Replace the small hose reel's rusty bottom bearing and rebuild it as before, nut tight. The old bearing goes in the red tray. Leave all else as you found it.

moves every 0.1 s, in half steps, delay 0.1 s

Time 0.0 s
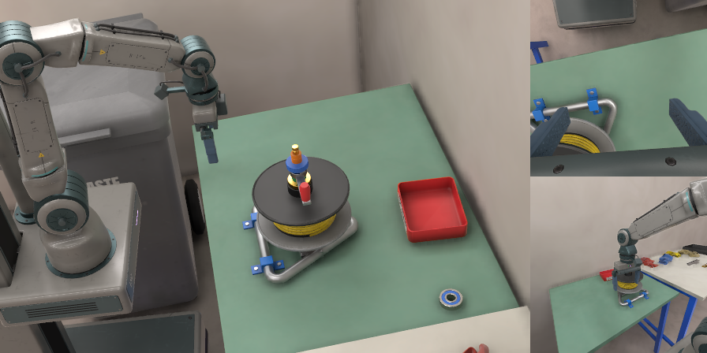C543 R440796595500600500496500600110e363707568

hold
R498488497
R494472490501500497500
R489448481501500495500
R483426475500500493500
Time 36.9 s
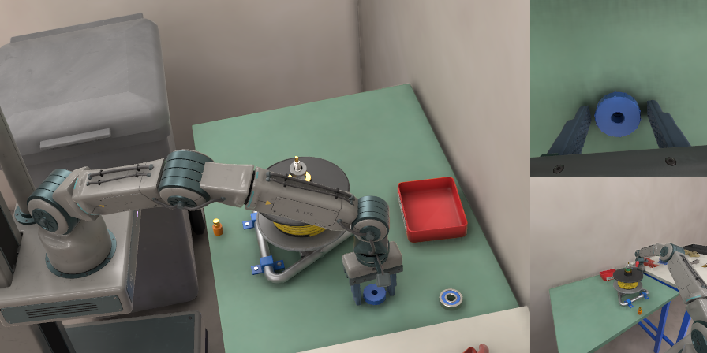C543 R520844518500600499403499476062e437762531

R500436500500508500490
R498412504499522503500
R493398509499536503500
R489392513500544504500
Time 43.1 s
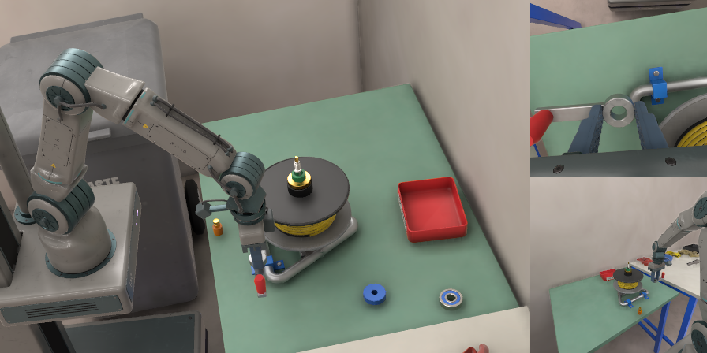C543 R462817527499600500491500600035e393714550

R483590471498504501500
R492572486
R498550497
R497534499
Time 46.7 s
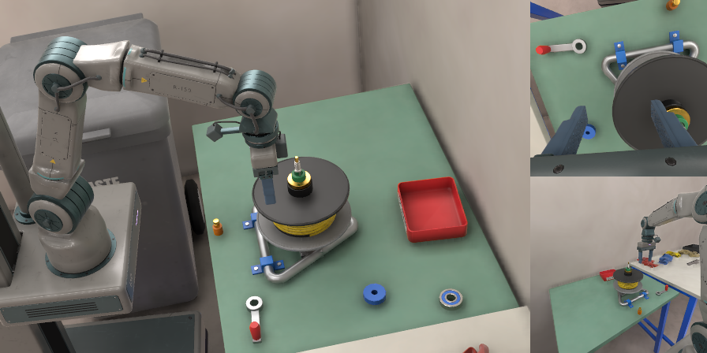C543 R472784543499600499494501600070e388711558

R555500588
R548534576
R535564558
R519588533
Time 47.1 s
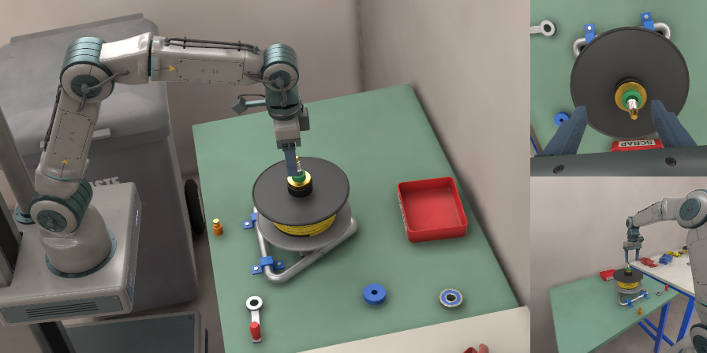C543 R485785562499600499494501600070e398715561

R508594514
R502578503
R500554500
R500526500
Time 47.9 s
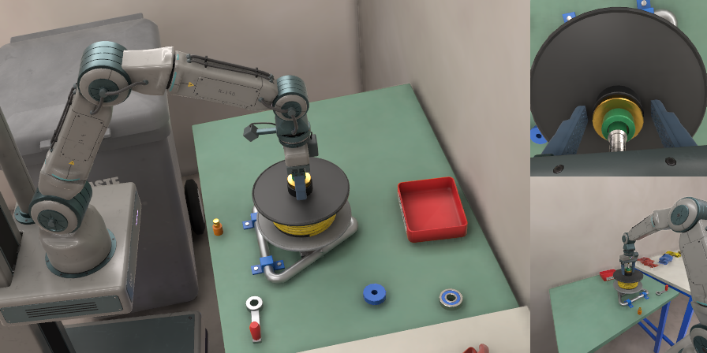C543 R486805565499600499494501600067e404719562

R500500500500500500460
R500500500500500500490
R500500500500500500490
R500486500500500500490
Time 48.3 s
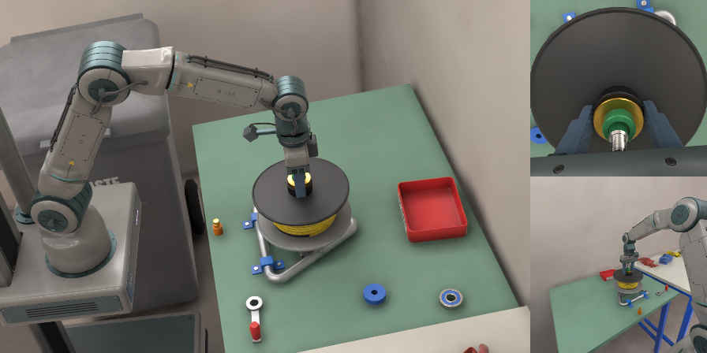C543 R486805565499600500494500600053e404718562

R500464500
R500434500
R500412500
R500400500
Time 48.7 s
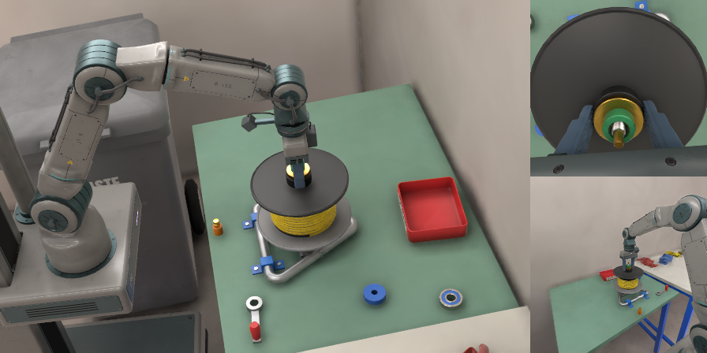C543 R486796565499600500494500600053e402718562

R500398500
R504406507
R510420520
R524444544
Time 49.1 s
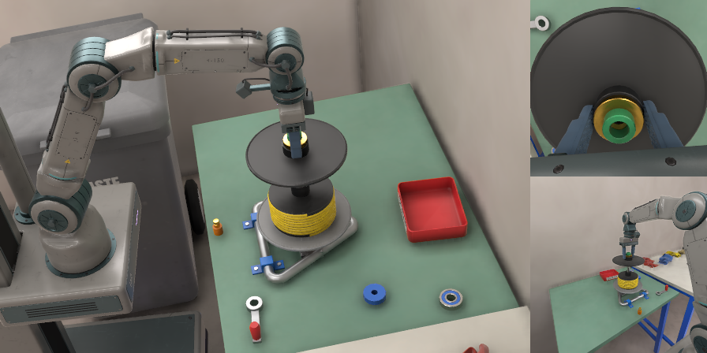C543 R487778566499600500494500600053e400716563

R538470568
R549502585
R552526590
R548542588
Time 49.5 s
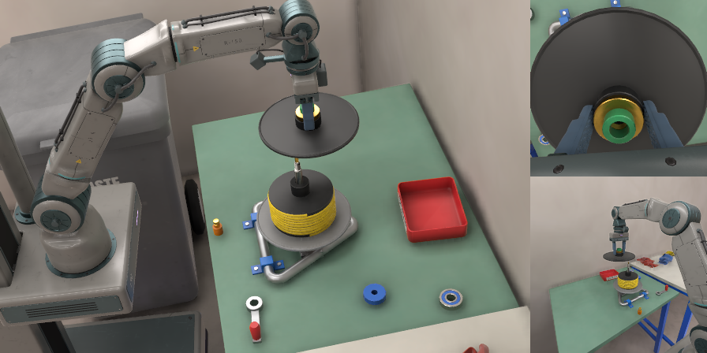C543 R496772581499600499494501600053e409721567

R546552584
R543562579
R540570571
R536578565
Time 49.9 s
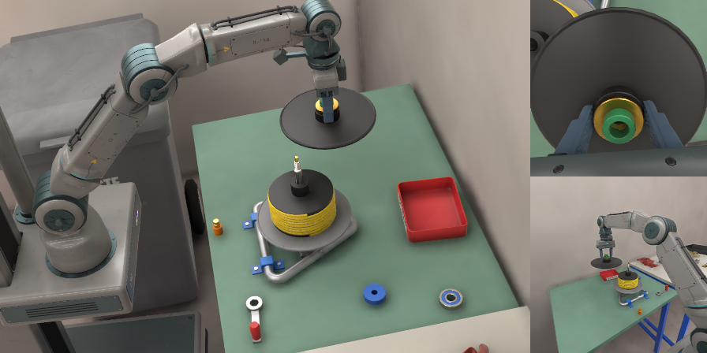C543 R506784599499600499494501600053e421731575

R532584558
R527592549e536544521
R523596542e533542516
R518600531
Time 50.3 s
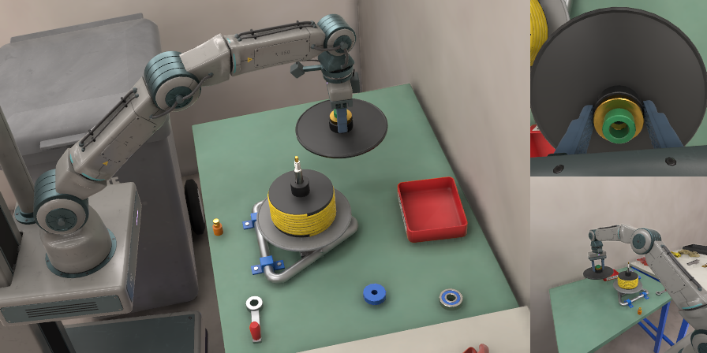C543 R513804611499600499494501600053e430741582

R512602523
R505604513
R502602503
R499586498
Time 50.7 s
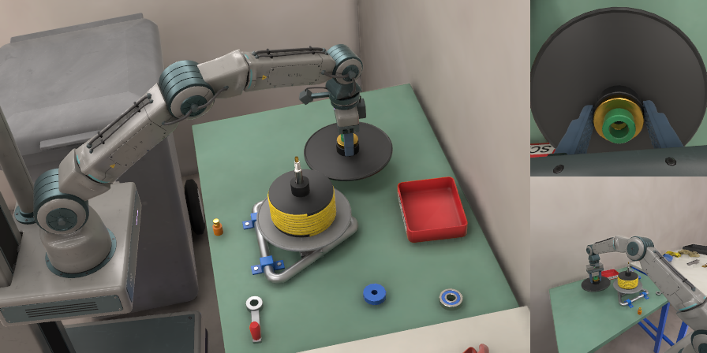C543 R515827615499600499494501600053e435749584

R499562498
R499538498
R499526498
R499514498
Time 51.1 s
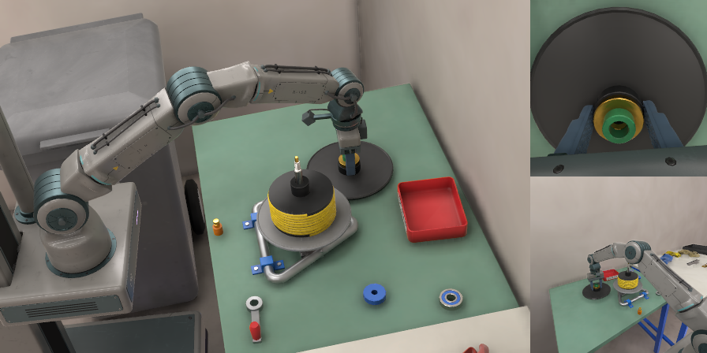C543 R515840615499600499494501600053e438754585

hold
hold
R500498500
hold
hold
hold
R500496500
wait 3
R500500500500500500517
hold
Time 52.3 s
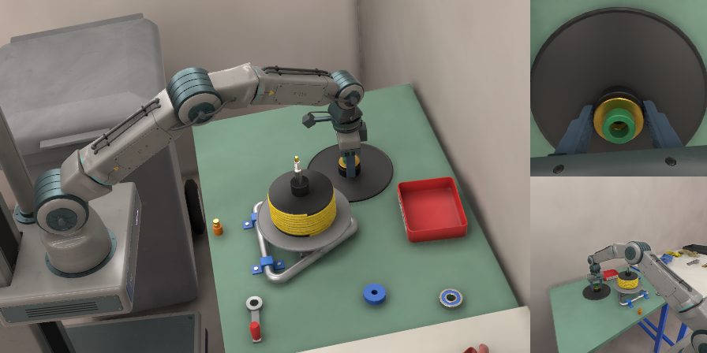C543 R515841615499600499494501600053e438754585

hold
R499486498
R497466499500500500486
R498438497
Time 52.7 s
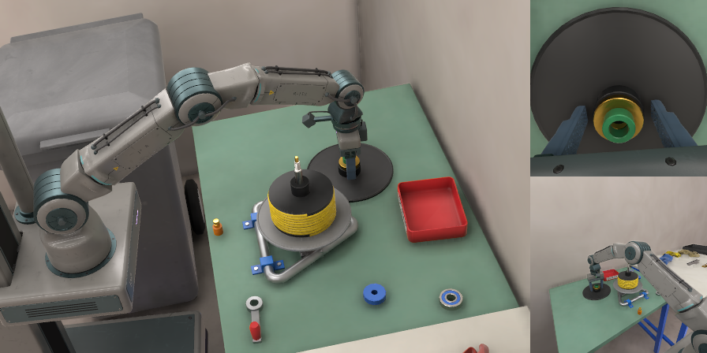C543 R515840615499600499494501600070e438754585

R496414493
R490402483
R483400471
R479402461
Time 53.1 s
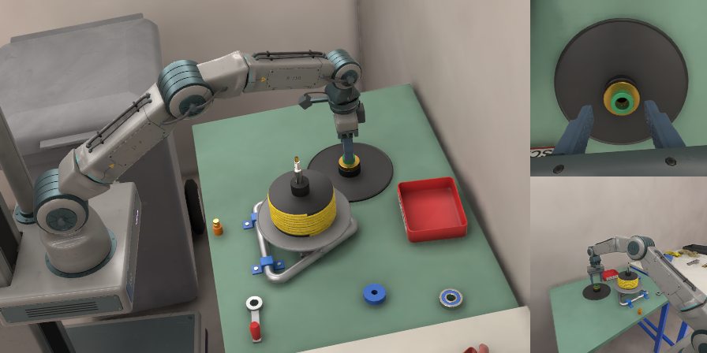C543 R514823613500600499494501600056e434747583

R475406454
R472410449
R470412446
R468414442
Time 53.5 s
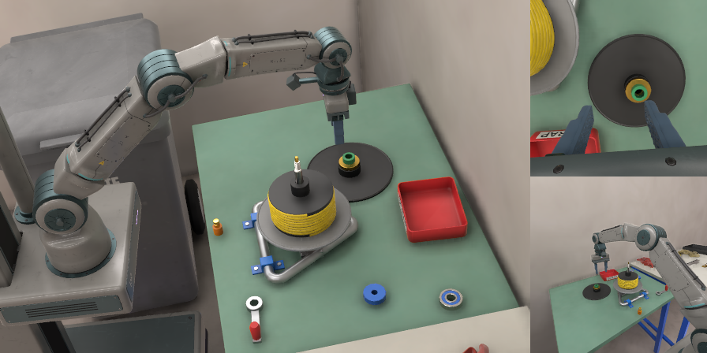C543 R509803604500600500494500600056e426736578

R467418441
R464422435
R461428430
R458438425
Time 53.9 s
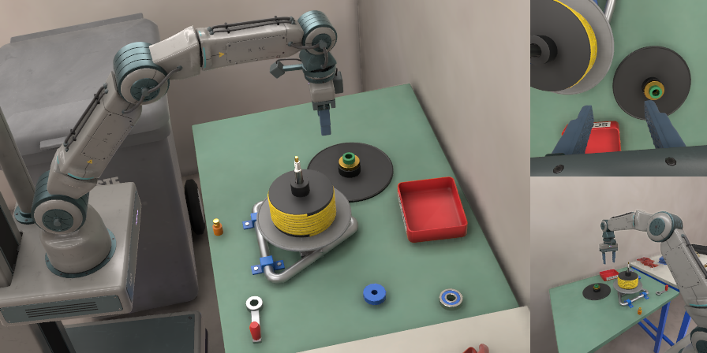C543 R501785591500600500494500600056e417727571

R455454420
R457484423
R461516430
R470554446
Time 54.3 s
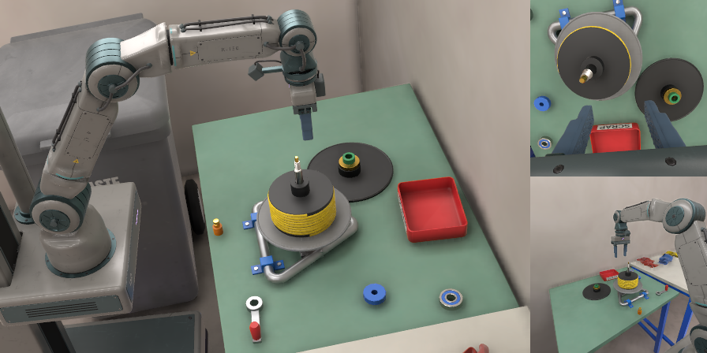C543 R492776575500600500494500600056e405719565

R479582461
R488598477
R493598488
R497582495
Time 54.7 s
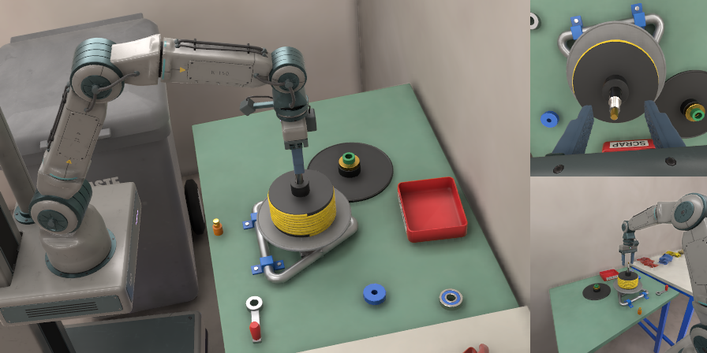C543 R487792566499600500494500600056e402717562

R499560498
R500534500
hold
hold
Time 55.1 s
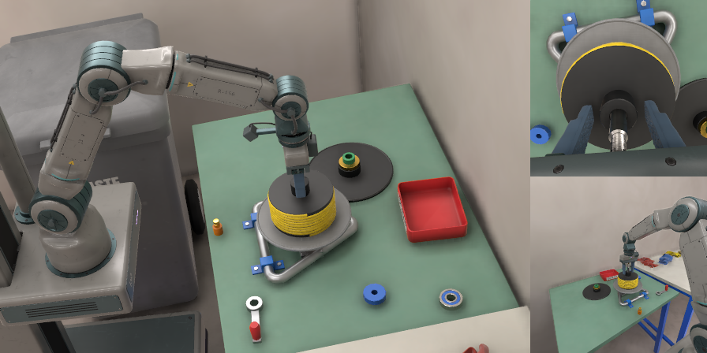C543 R486805565499600500494500600056e404718562

hold
R500500500
R500500500500500500460
R500500500500500500460
R500500500500500500460
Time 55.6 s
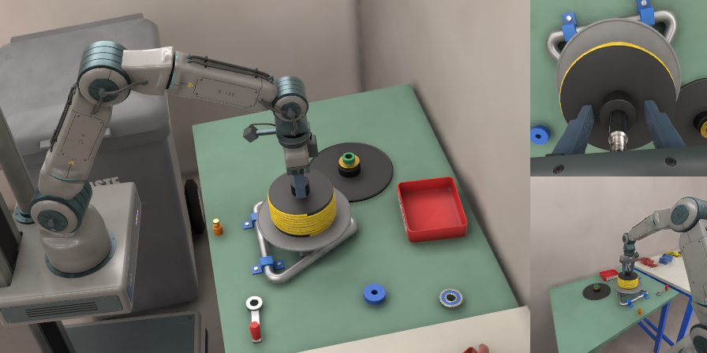C543 R486805565499600500494500600054e404718562

R500500500500500500490
R500494500500500500490
R500472500500500500490
R500444500
R500416500
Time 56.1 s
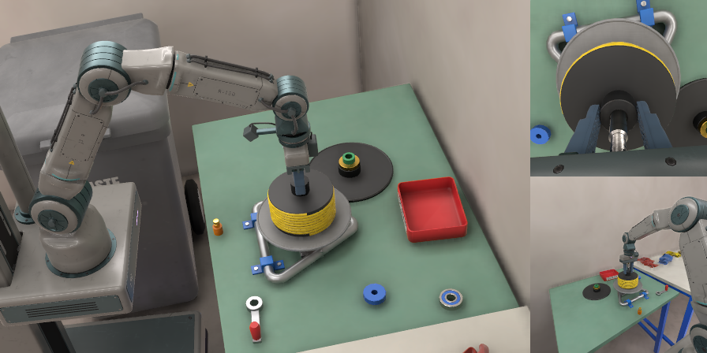C543 R486804565499600500494500600039e404718562

R500404500
R500400500
R500400500
R500402500
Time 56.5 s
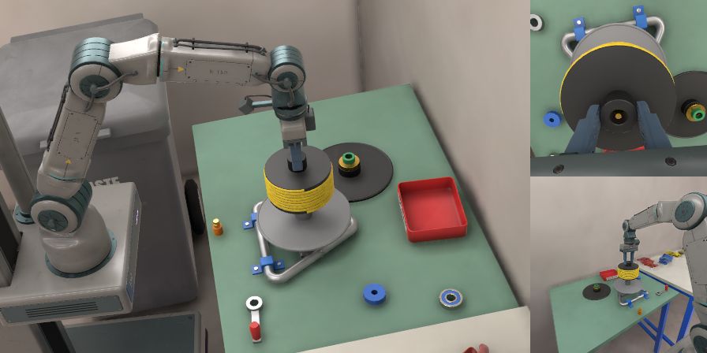C543 R486785565499600500494500600039e400716562

R500402500
R500402500
R500410493
R503430475
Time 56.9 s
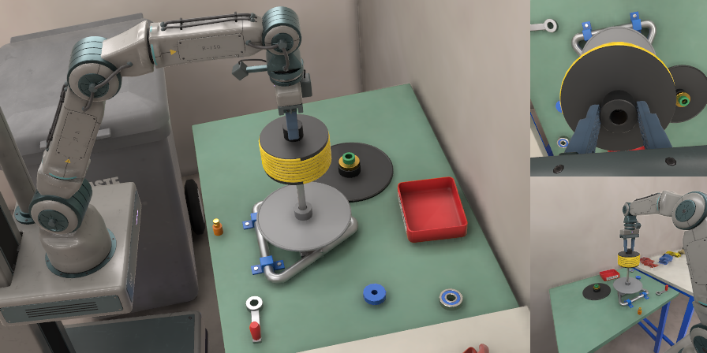C543 R486764565499600500494500600039e400716563

R505458450
R509492425
R512522407
R513546404
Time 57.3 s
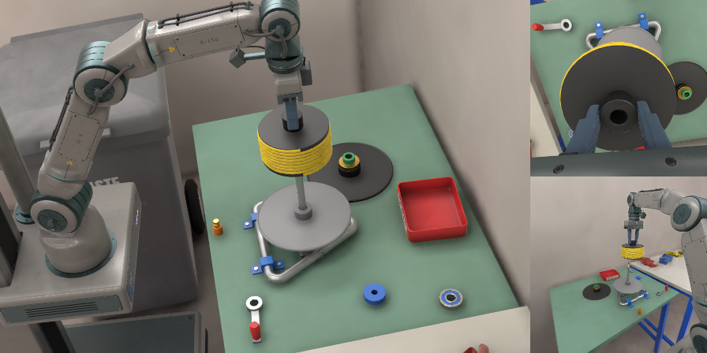C543 R487755556499600500494500600039e403718560

R511562409
R509572418
R508578423
R505582430
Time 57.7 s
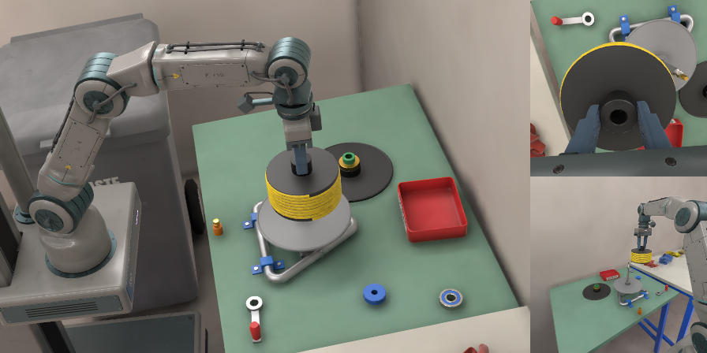C543 R490767536499600500494500600039e405720553

R504588437e511514468
R507594445
R506598452
R504600463
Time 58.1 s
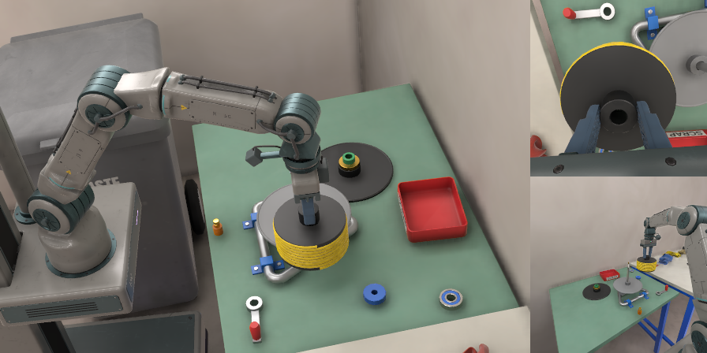C543 R491787522499600500494500600039e408723547

R501600471
R501600478
R502594487
R500574496
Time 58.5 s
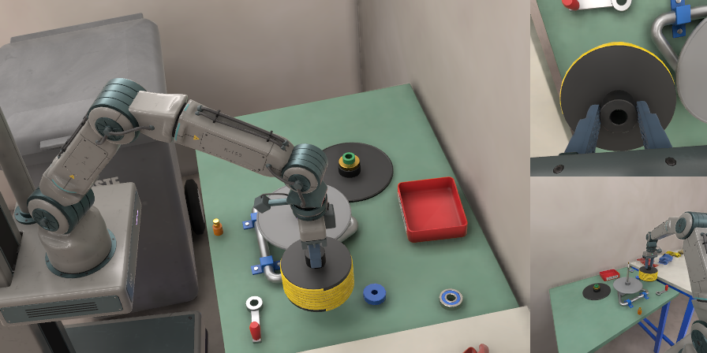C543 R492809516499600500494500600039e413727542

R497550499
R498532501
R500520500
R501508502
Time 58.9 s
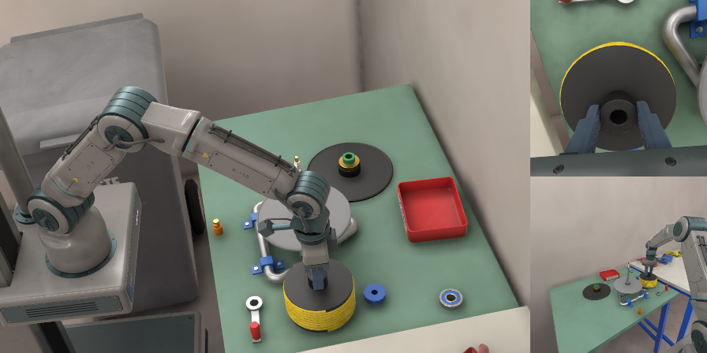C543 R492823515499600500494500600039e416730541

R498502501
hold
hold
R500498500
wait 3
R500500500500500500517
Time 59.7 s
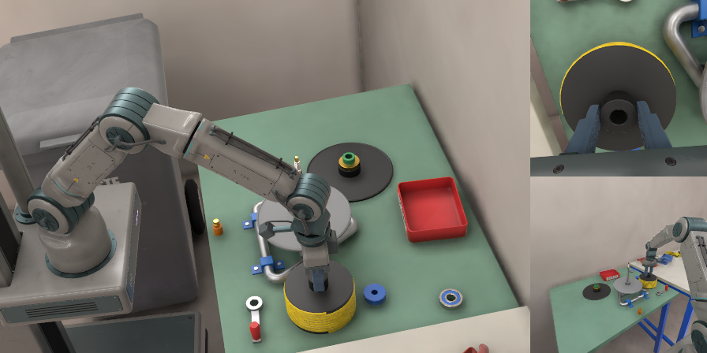C543 R492823515499600500494500600039e416731541

hold
hold
hold
R500496500
R500480500
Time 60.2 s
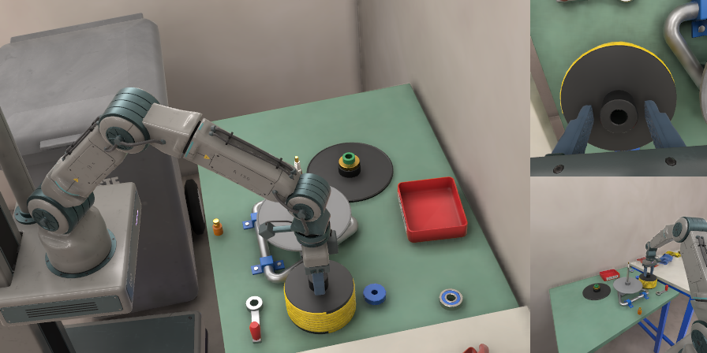C543 R492823515499600500494500600056e416731540

R499458503499502498500
R500428507500508493500
R500406512500516488500
R499396522501522486500
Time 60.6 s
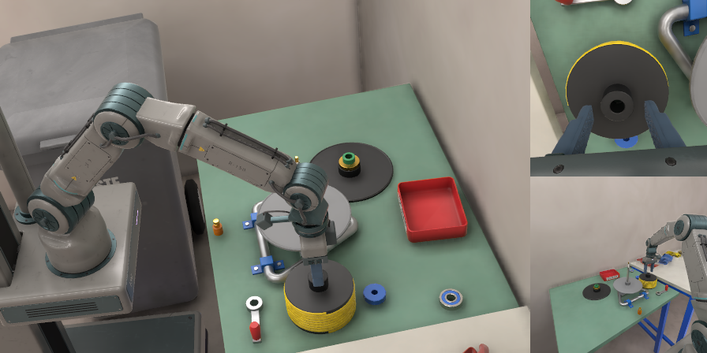C543 R492815516501600500497500600056e413728542

R497398534500524484500
R496404544498526480500
R494410552496528481500
R490420562496530481500
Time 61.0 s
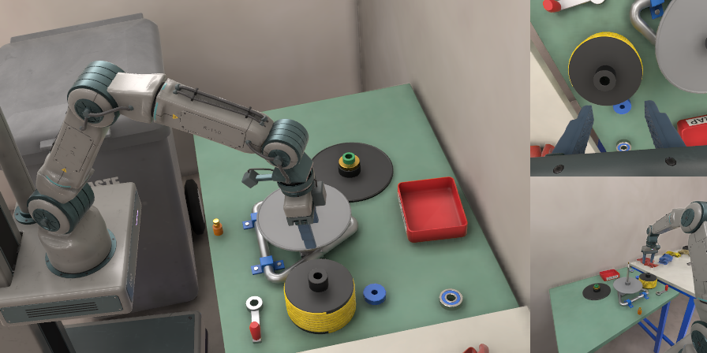C543 R492796521512599498512500599056e402719549

R490430569495530480500
R489444574494530478500
R488458577492530479500
R488474582491532482500
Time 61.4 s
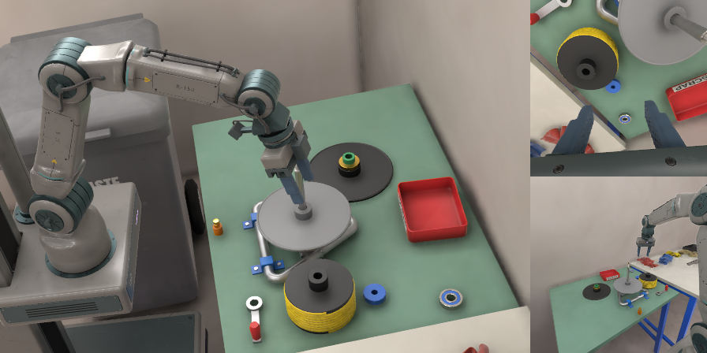C543 R490778536527596489536501593056e389712559

R486490585491532482500
R485512584490530483500
R484530579487530482500
R488554570487530482500
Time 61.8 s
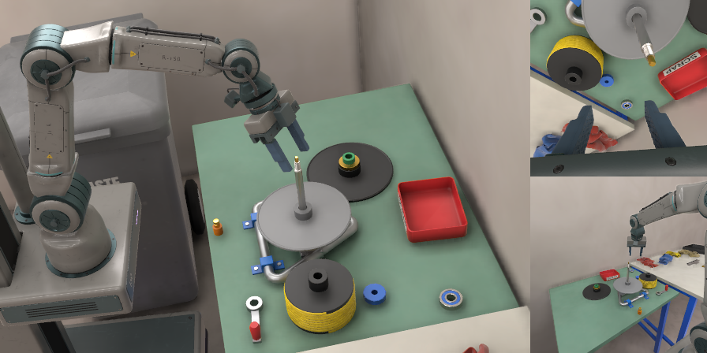C543 R487776554536590475556501583056e380709566

R489574560488530484500
R490588546487530487500
R492596533486528488500
R495600519488526488500
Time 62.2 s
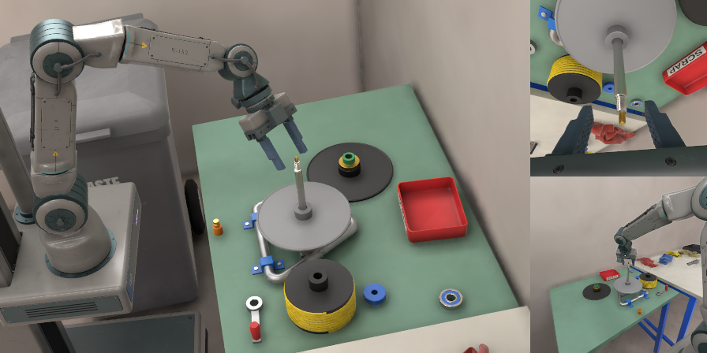C543 R484790567539582457573501568056e383710572

R496596509489522490500
R498576504491514493500e550522521
R497552502495508496500
R498526497
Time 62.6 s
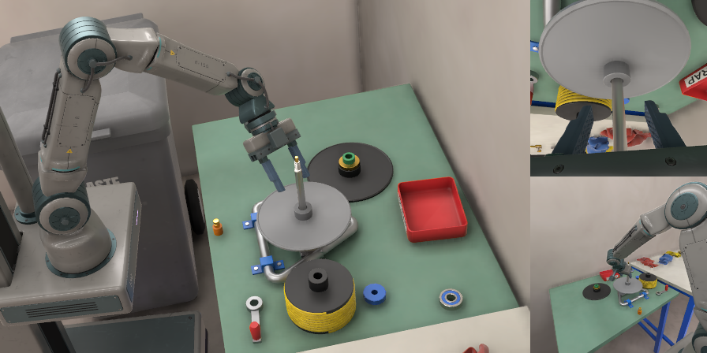C543 R484810570537575445582501557056e395715578

R500510500500502500500
R500500500
hold
hold
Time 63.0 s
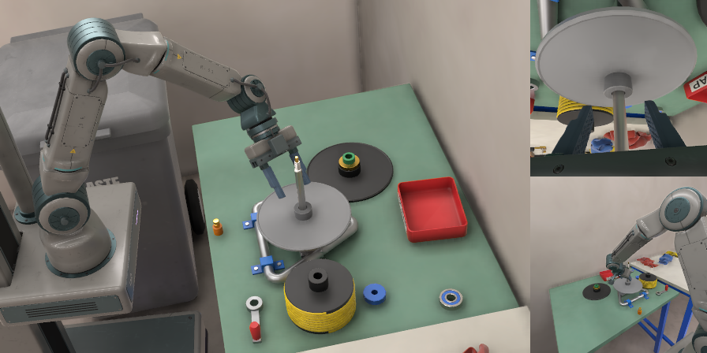C543 R484813570536574443584501555056e398716579

hold
R507512489
R514524477
R519534473
R516536476
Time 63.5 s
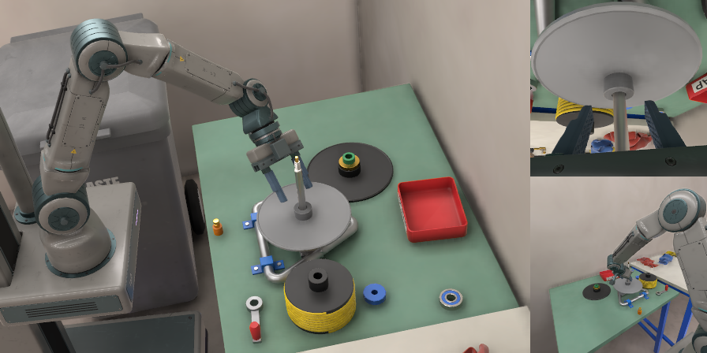C543 R485816567536574443584501555056e400717579

R510538482
R507534489
R502522496
hold
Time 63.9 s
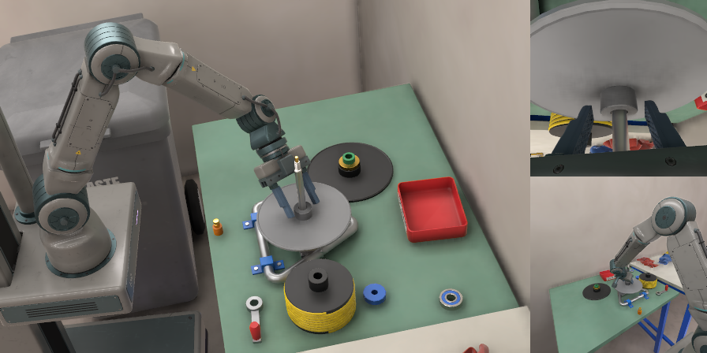C543 R488823563536574443584501555056e405720580

hold
R500500500500500500460
R500500500500500500460
R500500500500500500463
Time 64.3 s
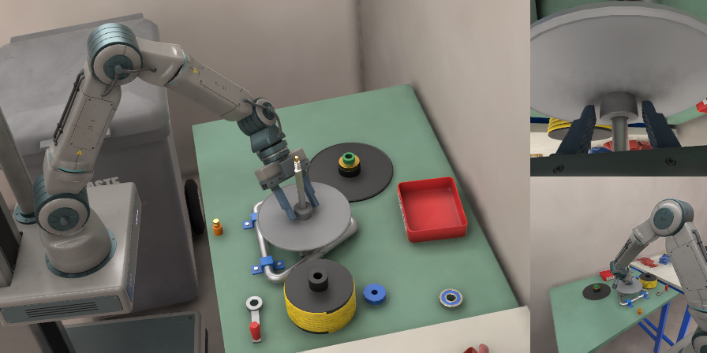C543 R488824563536574443584501555036e406720580

hold
R500496500
R500478500
R500454500
R500428500
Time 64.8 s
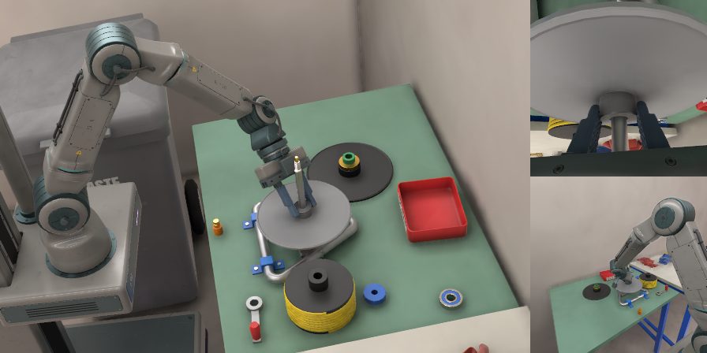C543 R488822563536574444584501555037e405720579

R500412500
R500404500
R498404501
R500404500
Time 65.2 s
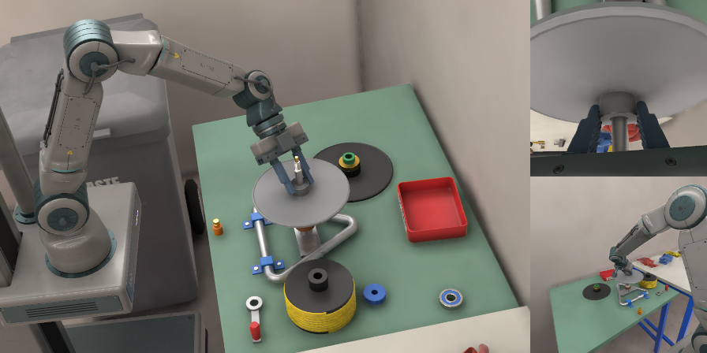C543 R488803563536574444584501555037e396715576

R500404500
R500406500
R499408503
R494416510
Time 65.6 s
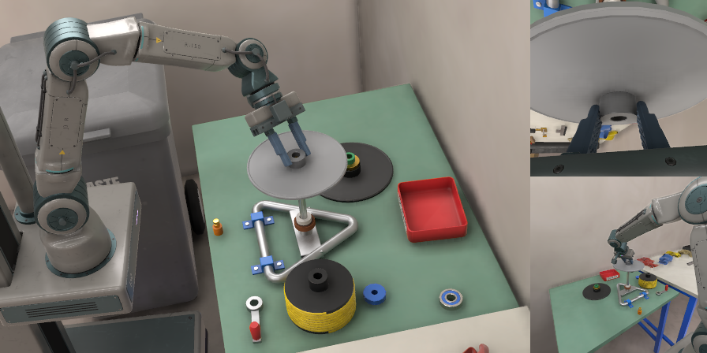C543 R487783564536574444584501555037e388711574

R488428523
R475452552499498498500
R464474577
R457498591500496500500
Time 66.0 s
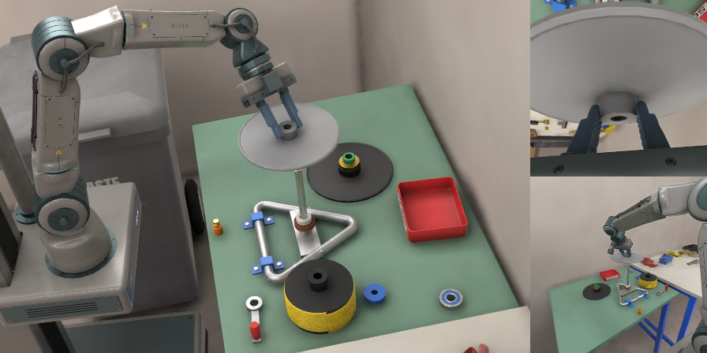C543 R484771571537574444583501555037e383710574

R458518593500496500500
R457534591500496500500
R457544588500496500500
R460552585500496500500
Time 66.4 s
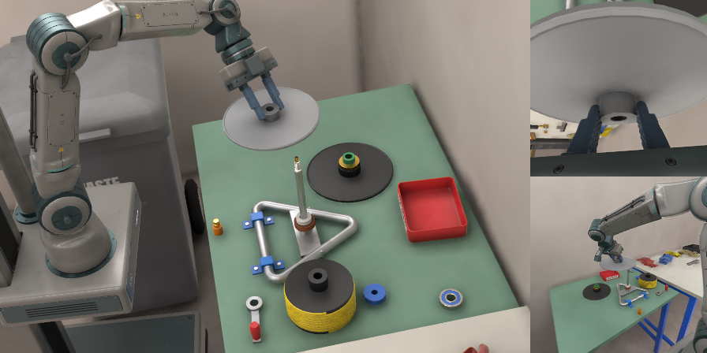C543 R475775591538574445582501558037e381710577

R462558581500496500500
R463564575500494500500
R465572570500494500500
R468578563500496500500
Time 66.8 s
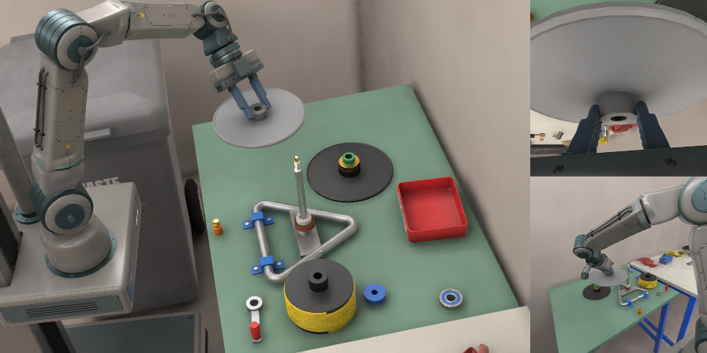C543 R467789608541574446580500561037e384711583

R472584559500496500500
R477590551500496500500e539524537
R480594540500496500500
R487600529501496502500
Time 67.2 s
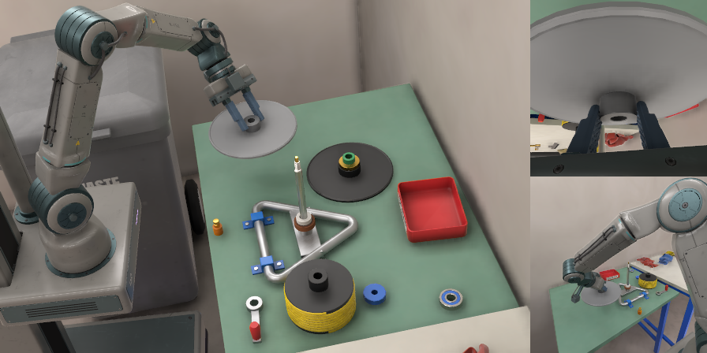C543 R462807620543573447578500563037e391716592

R489602521
R494600510500498500500
R498594504
R498572501
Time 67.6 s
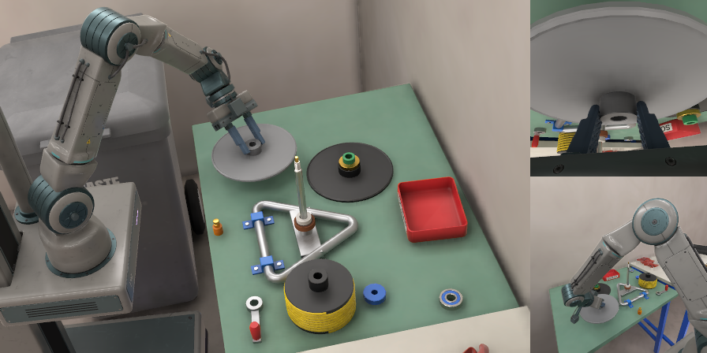C543 R460829624543573448576501564037e400723601

R500550500
R499534498
R500524500
hold
